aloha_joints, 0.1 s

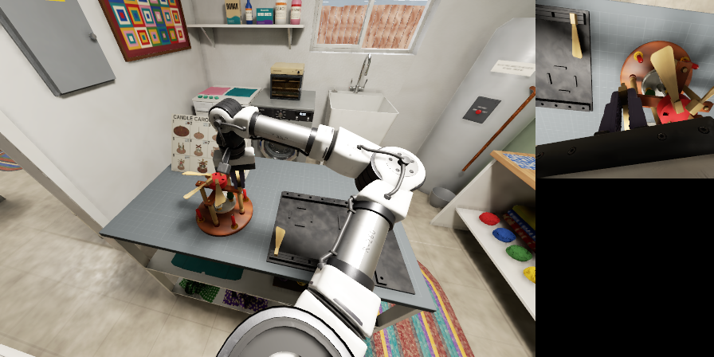R joints 31 104 -76 111 -74 98 -117, 639 195 1052, 3 -2 -100, -33 94 -3, 11. Torso joints 642. Base. Camera 252 18 1442, 73 16 -66, 21 -98 0
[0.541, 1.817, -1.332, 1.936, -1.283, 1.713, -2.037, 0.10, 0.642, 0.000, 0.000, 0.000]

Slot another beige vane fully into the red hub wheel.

[0.392, 1.854, -1.340, 1.768, -1.300, 1.733, -2.125, 0.00, 0.642, 0.000, 0.000, 0.000]
